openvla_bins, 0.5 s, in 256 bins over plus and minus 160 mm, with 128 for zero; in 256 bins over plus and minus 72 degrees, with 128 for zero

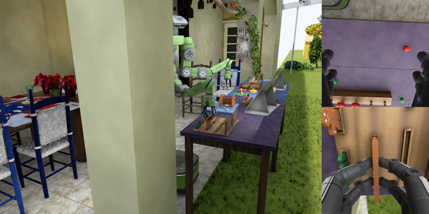R 346 81 1740, 4 96 26, 87 10 -48, 2, tips 18 -8 146, 18 10 147, -18 10 146, -18 -8 146. L 689 -205 2522, 4 96 27, 47 -26 85, 126, tips 18 74 147, 18 -74 147, -18 -74 147, -18 74 147. Base. Camera 1447, -4 -96 -27

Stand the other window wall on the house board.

159 84 179 126 100 119 0 128 128 128 128 128 128 128 128 128 128 128 128 128 128 128 128 128 128 255 128 128 128 128 128 128 128 128 128 128 128 128 128 128 128
